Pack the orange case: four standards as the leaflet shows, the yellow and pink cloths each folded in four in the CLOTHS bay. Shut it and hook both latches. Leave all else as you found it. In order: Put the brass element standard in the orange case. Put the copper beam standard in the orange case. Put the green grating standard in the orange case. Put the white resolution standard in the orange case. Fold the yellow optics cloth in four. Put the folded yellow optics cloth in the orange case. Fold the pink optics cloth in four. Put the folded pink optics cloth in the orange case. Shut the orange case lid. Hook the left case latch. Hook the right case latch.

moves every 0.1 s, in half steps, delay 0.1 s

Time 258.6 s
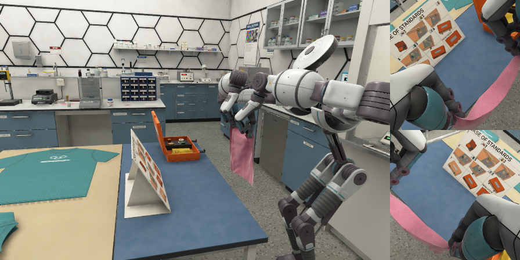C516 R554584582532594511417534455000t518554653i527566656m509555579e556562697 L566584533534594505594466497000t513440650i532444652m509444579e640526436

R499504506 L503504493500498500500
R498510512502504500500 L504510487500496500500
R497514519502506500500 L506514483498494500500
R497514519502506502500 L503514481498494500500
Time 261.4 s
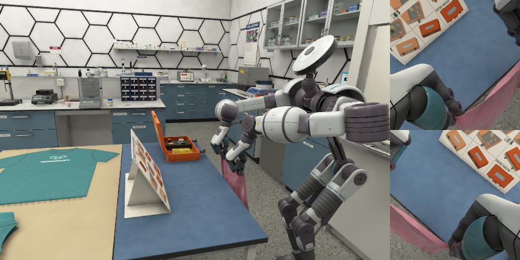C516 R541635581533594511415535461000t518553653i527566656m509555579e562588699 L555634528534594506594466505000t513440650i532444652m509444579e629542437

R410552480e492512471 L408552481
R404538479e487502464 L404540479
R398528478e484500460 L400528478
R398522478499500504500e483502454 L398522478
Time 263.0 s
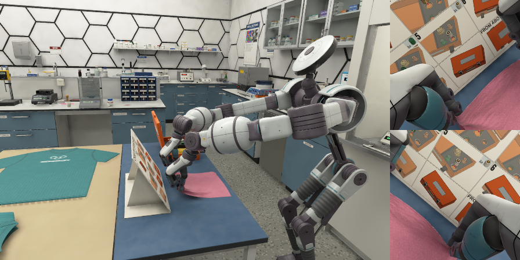C516 R472645565521598505411522460000t518553653i527566656m509555579e552585666 L486644511521598505598479505000t513440650i532444652m509444579e597547458

hold
hold
hold
hold
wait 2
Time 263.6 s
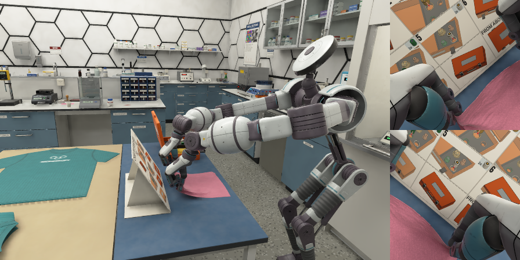C516 R472644565520598505411521460000t518553653i527566656m509555579e552585666 L486644511520598505598480505000t513440650i532444652m509444579e597547458

R513494504499500504500 L512494502501500504500
R527486508497500507500 L527486506499500508500
R547476516495500511500 L548474511500498512500
R559466518494502515500 L561466518500498516500
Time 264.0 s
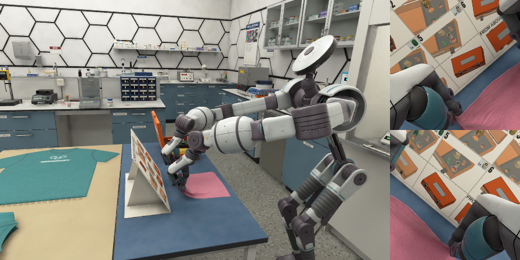C516 R475643566517598504410517460000t518553653i527566656m509555579e553586669 L489643512517599505598483505000t513440650i532444652m509444579e599547456

R568464521492502517500e521502580 L569464516501500518500e558484455
R570462520492500517500e523500578 L571464518499500518500
R572466522492500517500e525502573 L571468518499500518500
R574474522492500517500e528510571 L573476518499498518500
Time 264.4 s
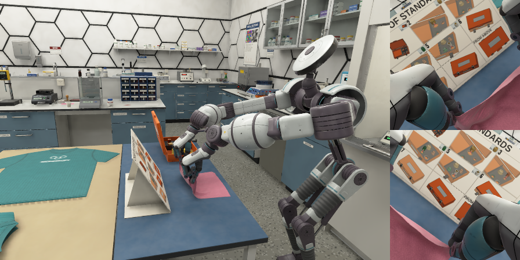C516 R488635570504600498409503460000t518553653i527565656m509555579e557586685 L502635516503600504600497506000t513440650i532444652m509444579e611543447

R576488522491500521500e534520570 L577490517499498522500
R576502522489500524500e542532567 L579504517500498526500
R576522520488502528500e549546564 L579524517498500531500
R573534518486502530500 L573536514499500535500
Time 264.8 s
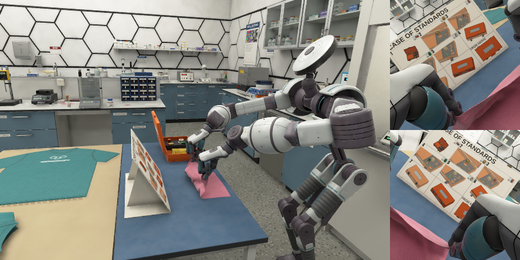C516 R503633574488599491409485460000t518553653i527565655m509555579e563590700 L517633520485599503599514507000t513440650i532444652m509444579e624547439

R571546516486500530500 L571548514499500533500
R567548517488500530500 L568550513499498533500
R567550517490500528500e562564538 L567550515498498531500
R567552515490502526500e561560534 L566552513500500528500
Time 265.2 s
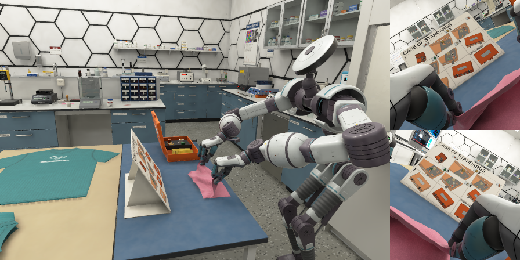C516 R516641577467593482415463464000t518553653i527565655m509555579e575603711 L530641523463593501593537507000t513440650i532444652m509444579e635559435

R561548514491502523500 L562552511499500524500
R554544512493500519500 L556548510499500520500e514540500
R540536511494500515500 L542538508498498516500e501530504
R525528507495500511500 L525526507499498510500e500522502
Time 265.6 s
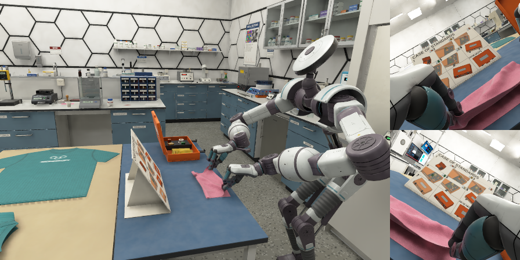C516 R529650581453585476422447467000t518553653i527565655m509555579e589616718 L543650526447585500584553507000t513440650i532445652m509444579e640570434

R510516503 L510516503e498512502
L504508499
hold
hold
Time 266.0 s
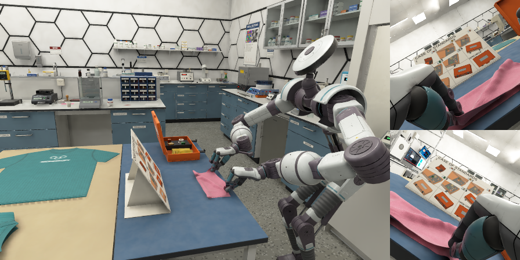C516 R530652581451583475423445468000t518553653i527565655m509555579e591618719 L544652527445584500583555508000t513440650i532445652m509444579e640571434

hold
hold
hold
R500500502
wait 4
Rt505516495i501484494m500500501 Lt510493498i497509496m500501501
Rt504503498i500497498m500499506 Lt509506501i496498499m500499504
Rt504488500i498511500m500500507 Lt507519503i493481502m500503509
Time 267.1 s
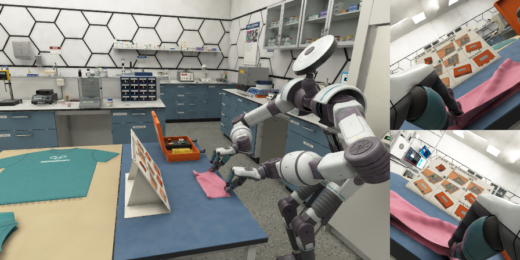C516 R530652581451584475423445468000t517552653i526565655m509555580e591618719 L544652527445584500583555508000t513441650i531444653m509444579e640571434

Rt504482500i498514499m500498510 Lt506523503i494476502m500501507
Rt504483500i497516499m500500509 Lt512525505i494472503m500500508
Rt501491500i498509500 Li496486501m500500507
Ri499503501 Lt506511502i499497500m500501504
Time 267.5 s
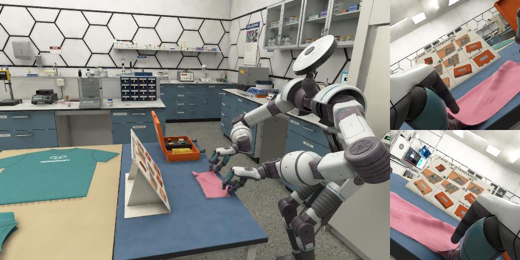C516 R530652581451583475423445468006t521539652i524578654m509554590e591618719 L544652527445584500583555508004t518458652i524421654m509445588e640571434

Rt500495501 Lt504511502i500502500m500500502
R503502504i500499500 L506504499t503511502
R509498509t500495502 L514502498t503511502
R517490518501500496500t500494502 L525494492499502496500t502512502
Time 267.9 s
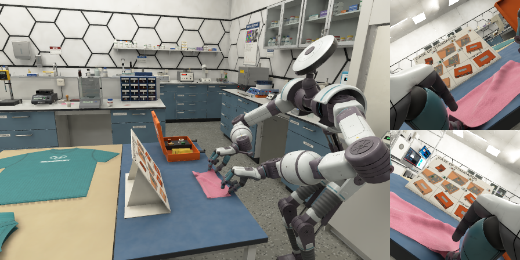C516 R530651581451584475423445468010t522537652i523581655m509555593e592617720 L544651526445584500583555508009t523461652i523418655m509446593e641571434

R524478527505500489500 L535482487500502488500t501512502
R522464527509500480500 L532466481501500478500t499510502
R513454520512498472500t500501500e463438511 L522454485502500469500t498504501
R503450506516494467500t500503499e445428498 L506450485499506466500t498495499
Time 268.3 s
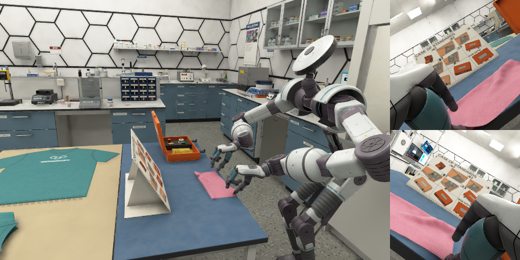C516 R535647587459589479418454466016t522532654i523581655m509555593e589610723 L551647524454589500589546508021t524473654i523419655m509446593e650565431

R495452493518488467500e439428486 L490454483499514464500t498492499
R492458475516480471500e442436476 L473460480497522468500
R488464461513474480500e445444469 L460468477495530477500t499496500
R485472452512470486500e449452465 L454476472494534485500
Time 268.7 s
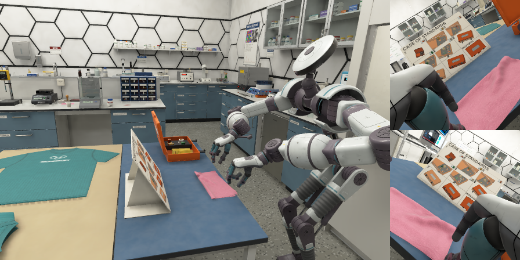C516 R535639585477596486415473455013t522535653i523581655m509555593e581600721 L550640521474596503596526499014t522467653i523419655m509446593e654558429

R484478448511468490500e452458462 L449482471496536486500
R484480448509466491500 L447482471496538488500
R484482448509466491500 L448484473494538489500
R484480448509468493500 L448482473494538489500e465462509
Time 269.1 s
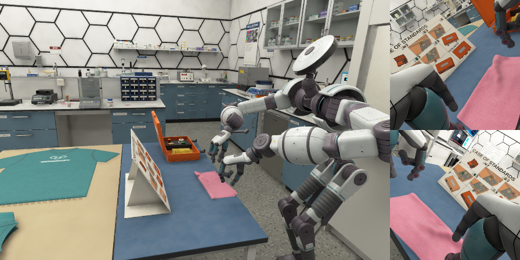C516 R533634575488599490425484436012t522535653i523581655m509555593e571591713 L541636515485599504595516474012t521465654i523419655m509445593e653552429

R486480445509468493500 L448484473494538489500e455458512
R486480447509468493500 L450484473495536491500e452462515
R487484451509468491500 L454488474494534489500
R486482458507472493500 L459486480497532490500
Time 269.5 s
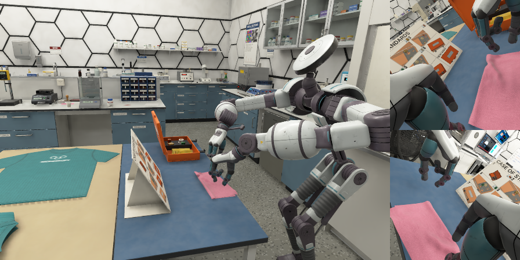C516 R531631565495600495441493419012t522535653i523581655m509555593e563583703 L531632509493600503586507450012t521465654i523419655m509445593e645545432

R489486465505478493500 L466488485497526492500
R495492477503486495500 L479494491497518494500
L489496495
hold
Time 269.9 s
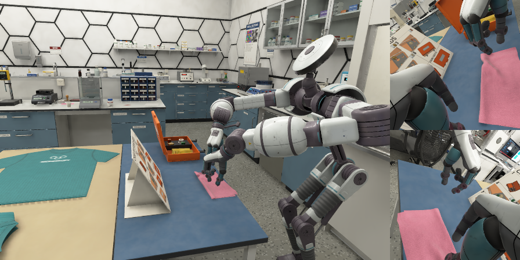C516 R529628557500600499455499411012t522535653i523581655m509555593e558578695 L524630505499600501576501435012t521465654i523419655m509445593e637543434

hold
hold
hold
L500500500
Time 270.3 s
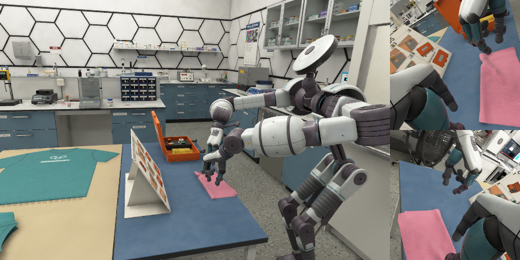C516 R529628557500600499456499410012t522535653i523581655m509555593e558578695 L524630505500600501575501434012t521465654i523419655m509445593e636543434

Lt500505501i500493502m499500505
Lt500520502i502478503m498494527
Lt500534501i506465501m498466552
Lt500539498i506465498m501437552
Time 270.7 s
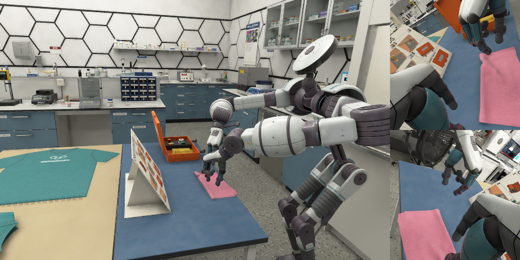C516 R529628557500600499456499410012t522535653i523581655m509555593e558578695 L523630505500600501575501434033t521477655i524403658m507444612e637543434

Lt500529496i507475496m502435530
Lt500517497i506487497m501463508
Lm501481500
hold
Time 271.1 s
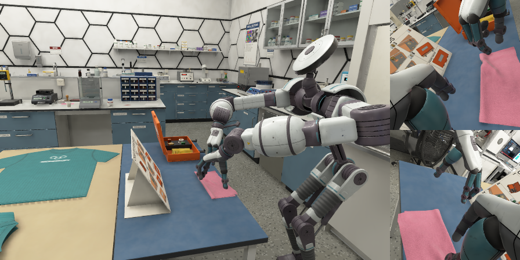C516 R529628557500600499456499410012t522535653i523581655m509555593e558578695 L523630505500600501575501434117t521513652i533373655m509377654e637543434

hold
Ri500501500
Rt499493502i500510502m499500508
Rt499477503i502525503m498506529
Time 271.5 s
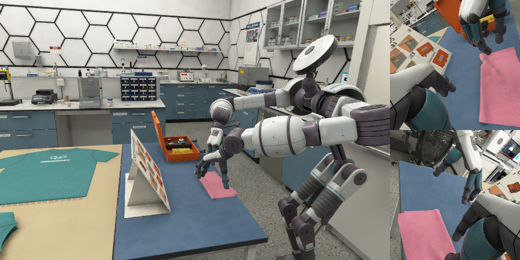C516 R529628557500600499456499410013t522535653i523582655m509555593e558578695 L523630505500600501575501434119t521514652i534371654m509370654e637543434

Rt500466502i506537501m498536553
Rt501464498i506534497m502562549
Rt501473495i506523495m503561529
Rt500485496i505511497m500539507
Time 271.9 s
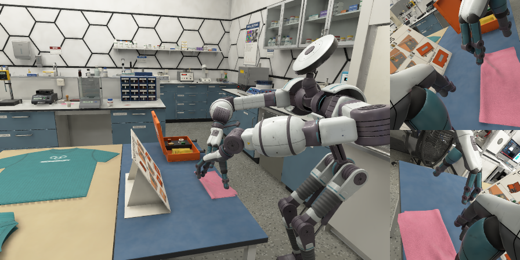C516 R529628557500600499456499410103t522493654i530623656m509611654e558578695 L523630505500600501575501434119t521514652i534371654m509370654e637543434

Rm500520500
hold
hold
R508508483500492500500t500508502i500496501m500496500 L501504506500506500500t500493501i500503500m500503500
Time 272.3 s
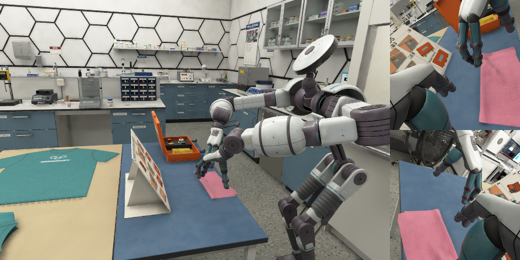C516 R529628557500600499456499410119t521487652i533629654m509630655e558578695 L523630505500600501575501434119t521514652i534371654m509370654e637543434

R516514467500482500500t500512502i500493501m500492500 L501510510500510500500t500490501i500507500m500507500
R520520459500478500500t500514501i500491500m500489500 L502512512500512500500t500488501i500509500m500510500
R519518461500480500500t500512500i501494499m500489500 L503512510500512500500t500489500i500509499m500511500e490502503
R521520461500480500500t500509500m500489500e487504465 L504512512500512500500t500489500i500508499m500511500e490500503
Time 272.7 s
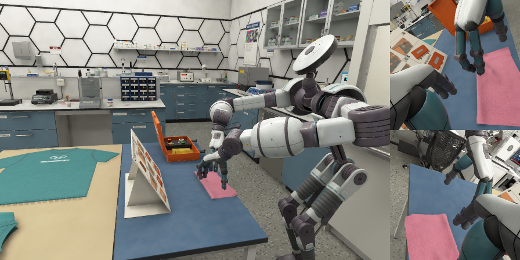C516 R532630551500600499466499406099t521500654i533618656m509620654e556579690 L524632507500600501571501429102t521502653i534381655m509378654e635544435

R519518463500478500500t500509500i500495499m500489500 L504512514502512500500t500489500i500509500m500510500e490502503
R519516461500478500500t500510500i500493500m500489500 L502510514502512502500t500489500i500510500m500510500
R519518461500480500500t500510500i500490500m500489500 L502510512500512502500t500489500i500510500m500511500
R521520461500480500500t500509500i500490500m500489500 L502512512500512500500t500489500i500511500m500511500
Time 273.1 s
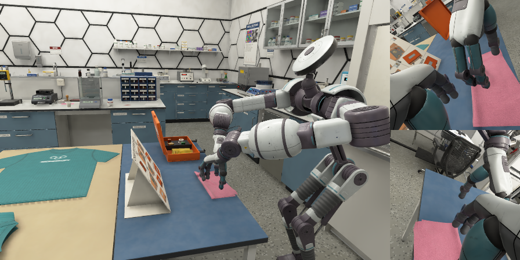C516 R536634543500600500481500402076t521512654i534611655m509606655e554580683 L524634510499600502564502423075t521488653i533393654m509392654e633544436

R521520461500478500500t500508500i500490500m500490500 L504512514500512498500t500492500i500511500m500511500
R521518461500478500500t500501500i500490500m500495500 L504512514500512500500t500501500i500501500m500501500
R519518461500480500500t500501500i500496500m500497500 L502512514500514500500t500495500i500503500m500503500
R519520461500480500500t500502500i500495500 L502518516500518500500t500501500i500502500m500502500
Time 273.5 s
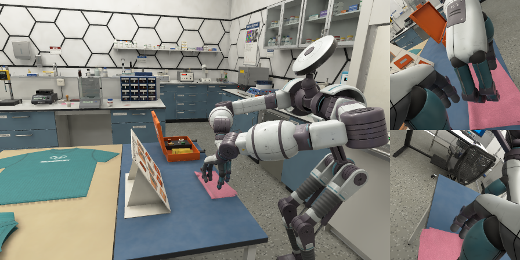C516 R541638535500600500497500400057t521519654i534597655m509595655e553584673 L525637513500600501556501417059t521481653i534402654m509401654e630546437

R519522463500480500500t500501500i500498500m500498500e496506458 L503522522500522500500i500501500m500501500
R518526467500482500500t500508499i500495499m500495499 L505532523502522500500t500493499i500504499m500504499
R514528472500486500500t500501500i500499500m501500500 L505536523502522502500t500499500i500501500m500501500
R511538480500490500500m500501500 L506546517500518500500t500498500i500501500m500501500
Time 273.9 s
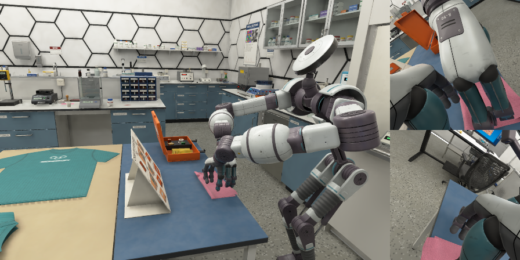C516 R544643528500600500509500400049t521524653i534594654m509592654e552585667 L526641517500600502545502410051t521477653i533405654m509405654e626548438

R506538485500492500500 L502544512500512500500t500502501m500501501
R503538493t500499500 L501542508500506500500t500501500e483512508
R502534498 L501536504
R500520500 L500520502
